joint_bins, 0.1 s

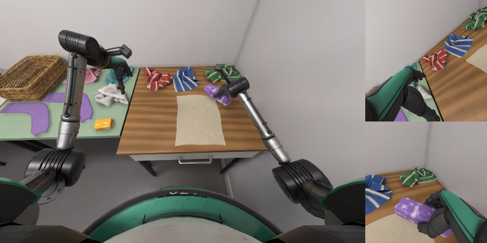R joints 26 22 -23 96 2 -71 80, 606 -197 889, 34 33 -88, 71 -70 1, 42, tips 15 18 124, 21 75 126, 4 75 125, -13 75 121, -27 84 109. L joints 34 24 -9 108 22 -96 15, 544 243 1008, 0 0 -100, -100 0 0, 96, tips 15 12 123, 21 -106 124, 4 -106 125, -13 -107 122, -28 -104 102. Torso joints 302. Base. Head 0 52. Camera 105 0 1346, 57 0 -82, 0 -100 0

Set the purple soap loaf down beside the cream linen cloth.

125 134 125 133 137 133 122 73 128 128 128 128 128 128 128 128 128 128 128 128 128 128 128 128 128 128 128 128 128 128 255 128 128 128 128 128 128 128 128 128 128 128 128 128 128 128 128 128 128 128 128 128
